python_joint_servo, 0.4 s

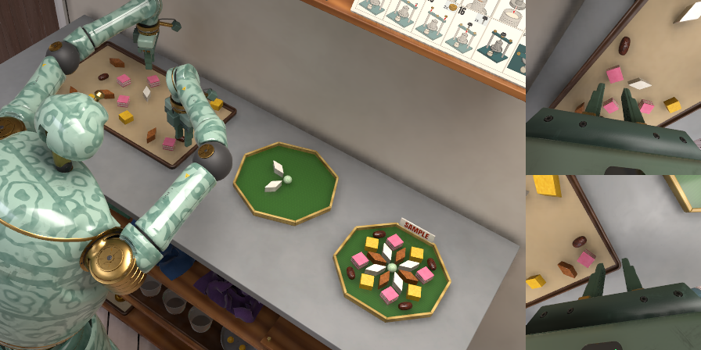R joints 131 -2 -98 70 -102 108 37, 560 62 95, -1 0 -100, -2 -100 0, 31. L joints 116 38 -76 48 131 -135 13, 687 397 93, -1 1 -100, -72 -69 0, 31. Torso joints 121. Base. Camera -214 -959 1377, 49 45 -74, 73 -68 8
right.servo_j([2.286, -0.036, -1.712, 1.229, -1.782, 1.881, 0.650])
right.gripper.move(0.031)
left.servo_j([2.032, 0.662, -1.332, 0.831, 2.293, -2.352, 0.230])
left.gripper.move(0.031)
torso.move(0.121)
base.move(0.000, 0.000, 0.000)

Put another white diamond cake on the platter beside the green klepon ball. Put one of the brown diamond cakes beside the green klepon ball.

right.servo_j([2.285, -0.030, -1.711, 1.235, -1.783, 1.879, 0.652])
left.servo_j([2.034, 0.659, -1.334, 0.832, 2.294, -2.353, 0.234])
base.move(-0.010, 0.077, 0.053)
